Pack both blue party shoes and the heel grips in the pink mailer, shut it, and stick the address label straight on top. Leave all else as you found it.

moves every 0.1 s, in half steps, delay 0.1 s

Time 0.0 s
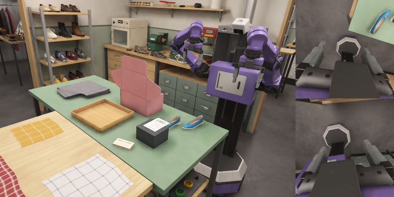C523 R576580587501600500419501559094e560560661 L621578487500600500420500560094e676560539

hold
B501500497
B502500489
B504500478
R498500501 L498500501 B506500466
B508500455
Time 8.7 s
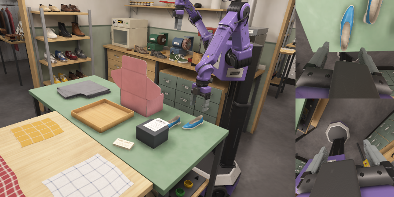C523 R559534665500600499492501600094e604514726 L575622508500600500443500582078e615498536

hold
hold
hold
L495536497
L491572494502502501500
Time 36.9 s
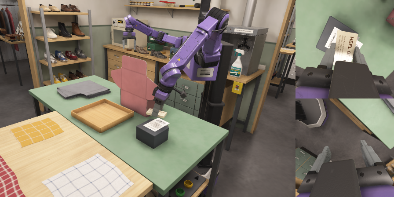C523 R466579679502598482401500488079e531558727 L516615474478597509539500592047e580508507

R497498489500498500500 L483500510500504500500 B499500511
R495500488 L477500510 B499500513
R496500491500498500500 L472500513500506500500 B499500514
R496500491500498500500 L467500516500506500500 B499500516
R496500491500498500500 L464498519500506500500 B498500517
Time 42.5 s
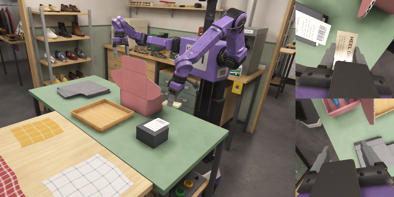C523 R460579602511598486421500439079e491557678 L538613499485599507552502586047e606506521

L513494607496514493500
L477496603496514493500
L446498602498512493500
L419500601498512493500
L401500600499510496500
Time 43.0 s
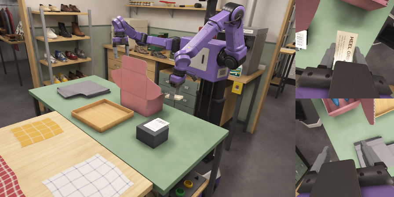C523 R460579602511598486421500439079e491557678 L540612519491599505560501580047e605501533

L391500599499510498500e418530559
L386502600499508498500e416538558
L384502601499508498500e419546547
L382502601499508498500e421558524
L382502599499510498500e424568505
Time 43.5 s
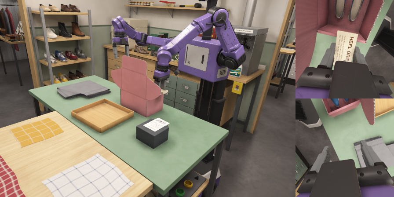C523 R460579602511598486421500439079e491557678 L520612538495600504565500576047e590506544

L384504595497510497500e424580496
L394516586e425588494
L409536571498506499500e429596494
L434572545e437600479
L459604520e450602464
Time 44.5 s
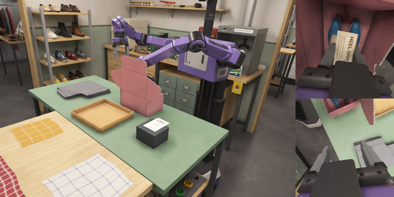C523 R460579602511598486421500439079e491557678 L494634559498600503570499572047e567539539

L501524498
hold
hold
hold
hold
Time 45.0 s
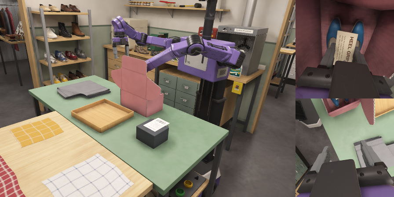C523 R460579602511598486421500439079e491557678 L494639559497600503570500572047e566543539

R491502463505494503485 L500500500500500500513
R483504423510488509471
R476506388515484512500
R474506373517482515486e489486356 L501494496
R472506371517482515500e501488349 L501456498
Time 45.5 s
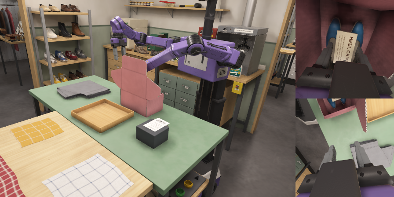C523 R457580592508599492425500434037e489555668 L494639559497600502570500572060e566543539

R474506379515482514500e511488350 L502412501
R482504412511488511500e515492388 L504376499
L511362497
L530364489
R500500494 L546368481
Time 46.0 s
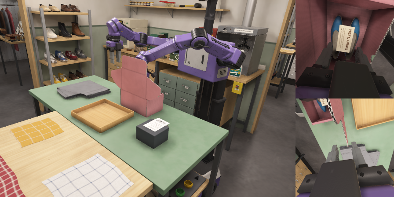C523 R453581573502600501431502428036e490553643 L494621558497600502570500572060e569534538

L565374474499500498500
L575378468
L582380464e588422465
L584382464499500496500e592430465
L584384464
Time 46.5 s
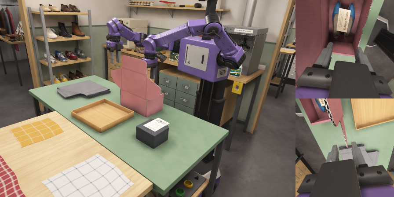C523 R453581573501600501431501428036e490553642 L507597553497600502570501572060e583516533

L580386463499500496497
L570398455
L558414445501500496495
L536440429
L513466414499500496492
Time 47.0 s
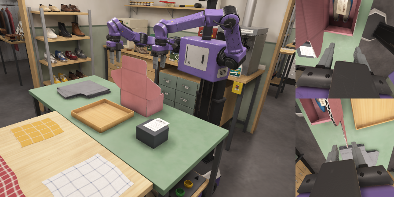C523 R453581573501600501431501428036e490553642 L520577544498600501570500572052e601506527

L486496397
L466520385499500498492
L454534376499500498500
L452540377
L465530408
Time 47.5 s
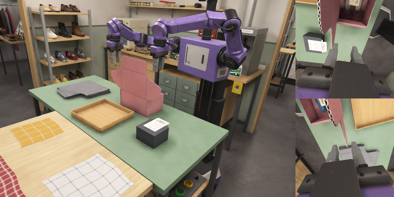C523 R453581573501600501431501428036e490553642 L516578524500600502570499572036e600510521

L480520445
L492508477
hold
hold
hold
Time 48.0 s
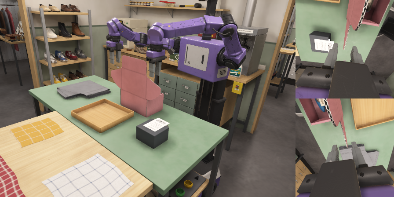C523 R453581573501600501431501428036e490553642 L513581515501600501570499572036e596515518

R501534498499500502500 L501534502498496501500e501508490
R501568498497500503500 L505566505498494501500
R500590500 L505590505
R498590501 L503588505
R498566501 L501566502
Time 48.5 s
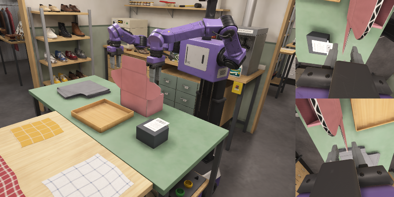C523 R453590573500600500431500428036e489558644 L513590515500600500568500573036e595516516

R500542500e497528505 L500540500
L502520501499500502500
hold
L502502501
R500500500500500500464 L500500500500500500464
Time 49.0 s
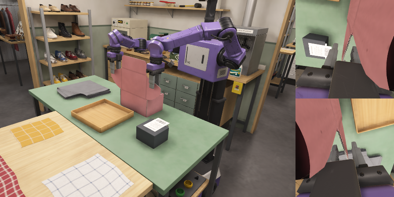C523 R453597573499600499431499428036e489563646 L513597515500600500568501574036e594518515

hold
hold
hold
hold
Le504518478
Le509538457
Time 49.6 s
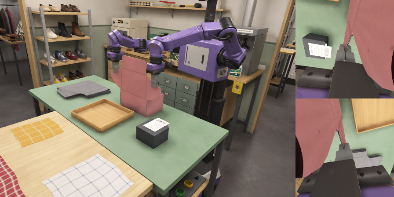C523 R453597573500600500431499428002e489563646 L513597515500600500568501574005e594518515

Le512558441
Le511570437
Le508576440
Le506580446
Le502584453
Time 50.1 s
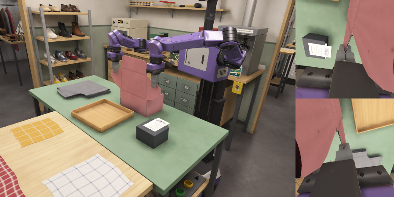C523 R453597573499600499431499428002e489563646 L514597516500600499568500573005e596528506

Le498586460
Le497588466
R503500503500508500500 L501500502499492502500e498572475
R510500509500522500500 L506500508499476502500e500540485
R515500512500536500500 L510500515500464500500e506512493
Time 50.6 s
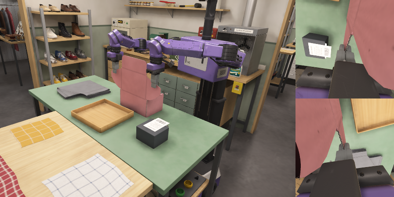C523 R453597573499600499429499429002e489563646 L514597516500600499567501575005e596544498

R521500516500546500500 L513500520500454500500e507494498
R521500514500550500500 L512500524500452500500
R524500513501550498500 L512502526500450500500
R522500510501550498500 L510504525502448499500
R525500509501550498500 L507504527502448499500
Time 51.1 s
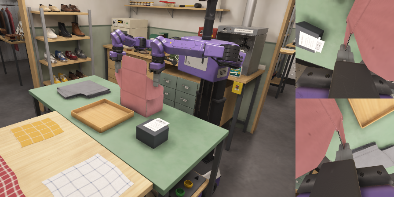C523 R456597576499600499412499453002e488562651 L516597519499600499542502591002e597544497

R525500509500552500500e499490520 L507504529502448499500
R525500507500552500500e499492518 L505502528501450498500e495482509
R526500505500550500500 L503502528502450499500
R526500503500550500500 L501502529502450499500
R527500501500550500500 L499502529502450499500
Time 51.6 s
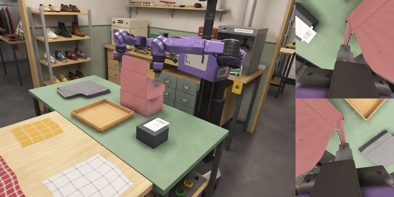C523 R461597577499600500401499485002e488559655 L517597524499600499509501600002e598540498

R527500499500550500500 L499502529501448498500
R525500498500550500500 L497502528501450498500
R526500497500550500500e501488504 L495502528501450498500e487482517
R524500494500550500500e501490502 L493502527502450499500
R525500492500550500500e502488501 L490502528502450499500
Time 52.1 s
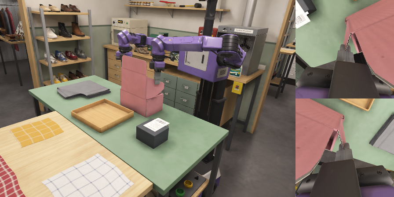C523 R466597577500600500402500519002e488556657 L517597529499600499475501597002e596535501

R523500492500550500500e501488496 L488502528502450499500
R523500490500550500500 L487502526502450499500
R522500487500550500500 L485502525501450498500
R522500487500550500500 L484502523501450498500
R521500485500550500500 L484502523502450499500
